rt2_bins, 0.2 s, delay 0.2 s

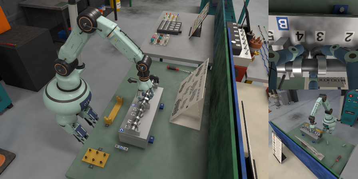R 482 30 146, 1 2 -100, 47 88 2, 39, tips 0 -28 147, 22 13 146, -24 14 146. Base. Camera 714 -770 945, -26 70 -66, 94 33 -2

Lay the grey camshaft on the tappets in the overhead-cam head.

0 128 128 129 128 128 128 166 128 128 128 128 128 128 127 128 128 128 128 128
